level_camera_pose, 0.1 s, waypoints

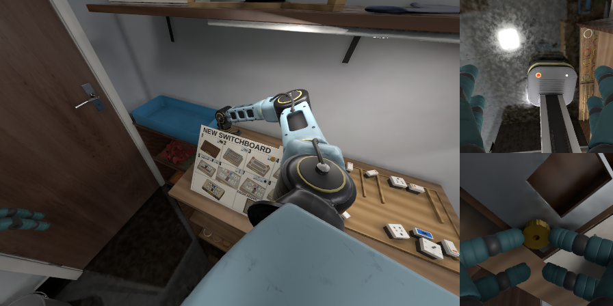R -36 583 572, -8 100 -3, 34 0 -94, 19, tips 18 -17 109, 19 17 109, -19 13 106, -19 -13 106. L -464 353 76, 0 100 0, 58 0 81, 112, tips 19 66 131, 19 -66 131, -19 -66 131, -19 66 131. Base. Head -54 46. Camera 624, 0 72 70, 100 0 0
R491646393492600497534500406019t500500500i500500500m500500500r500500500 L384588269500600500558500581112t500500500i500500500m500500500r500500500 B500500500 E500500

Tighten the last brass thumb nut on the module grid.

R492646396492600502470499405004t500504498i500495497 E501500
